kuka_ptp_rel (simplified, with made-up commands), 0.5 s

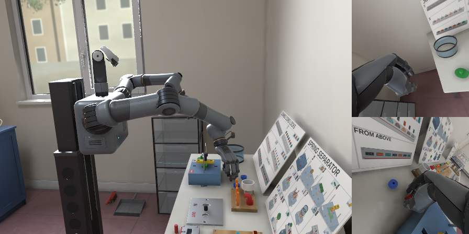R joints 102 25 -117 62 -89 79 -59, 632 -88 28, 0 0 -100, 40 -92 0, 21, tips 17 28 124, 25 65 125, 6 65 124, -13 40 67. L joints 119 119 -110 127 -101 66 -132, 461 330 213, 0 1 -100, -96 -27 0, 21, tips 17 -28 123, 25 -66 125, 6 -66 125, -13 -40 67. Torso joints 580. Base. Camera 479 -1294 573, -7 97 -22, 100 6 -5

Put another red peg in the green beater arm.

R: PTP_REL {A1 0.00, A2 0.14, A3 -0.04, A4 0.23, A5 -0.05, A6 -0.07, A7 0.10}
R: GRIP(1.9)
R: SET_thumb({thumb_x 0.0, thumb_y 9.9, thumb_z 0.0})
R: SET_index({index_x -1.4, index_y -10.9, index_z 0.7})
R: SET_middle({middle_x 0.0, middle_y -9.4, middle_z 0.0})
L: GRIP(21.5)
